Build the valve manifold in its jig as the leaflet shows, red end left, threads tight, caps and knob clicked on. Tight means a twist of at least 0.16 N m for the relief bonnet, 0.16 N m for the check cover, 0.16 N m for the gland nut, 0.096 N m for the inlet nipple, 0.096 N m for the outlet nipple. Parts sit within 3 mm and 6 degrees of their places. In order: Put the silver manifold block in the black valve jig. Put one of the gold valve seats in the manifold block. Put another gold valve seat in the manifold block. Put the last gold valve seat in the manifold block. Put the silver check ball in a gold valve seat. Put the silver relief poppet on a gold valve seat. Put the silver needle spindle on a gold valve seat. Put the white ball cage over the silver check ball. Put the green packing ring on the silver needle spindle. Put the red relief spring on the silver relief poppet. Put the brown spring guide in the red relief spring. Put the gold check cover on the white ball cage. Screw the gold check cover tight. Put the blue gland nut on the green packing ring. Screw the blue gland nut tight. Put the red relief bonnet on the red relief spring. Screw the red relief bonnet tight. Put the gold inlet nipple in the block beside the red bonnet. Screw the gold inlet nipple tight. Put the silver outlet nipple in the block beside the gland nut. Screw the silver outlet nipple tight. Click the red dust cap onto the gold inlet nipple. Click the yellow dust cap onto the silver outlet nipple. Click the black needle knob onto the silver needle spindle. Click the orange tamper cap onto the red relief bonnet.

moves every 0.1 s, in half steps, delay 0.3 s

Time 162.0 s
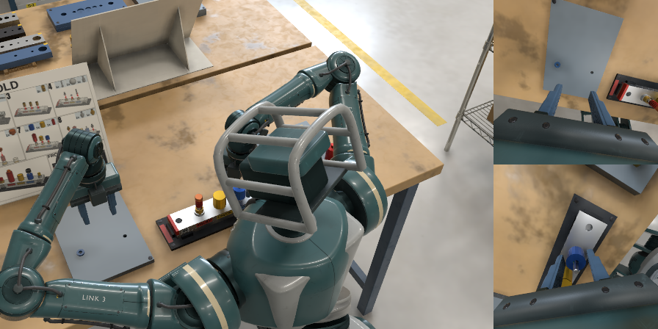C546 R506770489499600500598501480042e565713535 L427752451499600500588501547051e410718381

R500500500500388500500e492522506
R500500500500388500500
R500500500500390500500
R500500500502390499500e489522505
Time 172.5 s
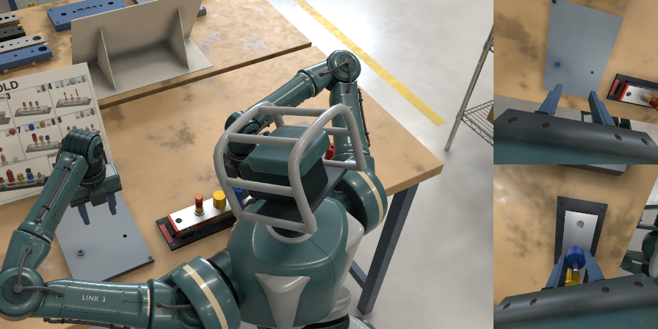C546 R506771488499600500562501421032e566707533 L427752451499600500588501547051e410718381

R501500502500612500500
R501500502500612500500e505466479
R501500502500612500500
R501500502500612500500
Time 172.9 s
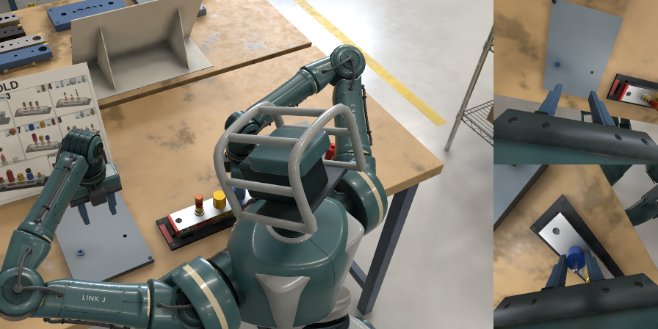C546 R506771488499600500483500401032e567702530 L427752451499600500588501547051e410717381

R501500502500612500500e506466472
R501500502500612500500
R499500503500612500500
R500500504500610500500
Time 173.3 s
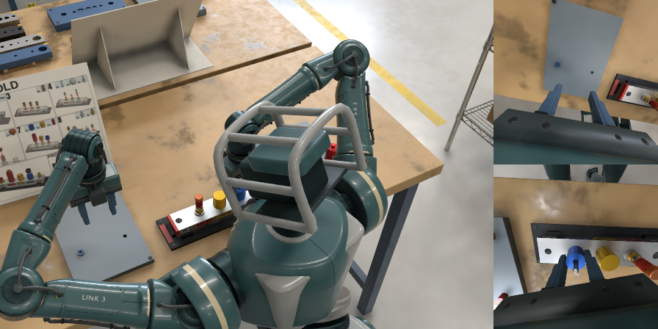C546 R506771488500600500416500446032e568694524 L427752451499600500588501547051e409718381

R500500504501598502500e503464465
R500500504503582501500
R500500504502556499500
R500500504500532500515
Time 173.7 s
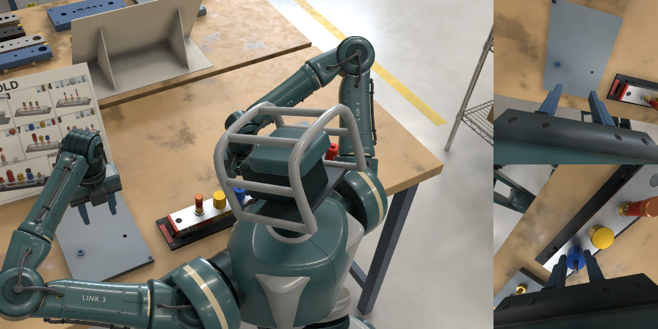C546 R506771488500600500403500523032e568687518 L427752451499600500588501547051e410718381

R500500504503514501510
hold
R499500498500498500500
R499500498499490498500
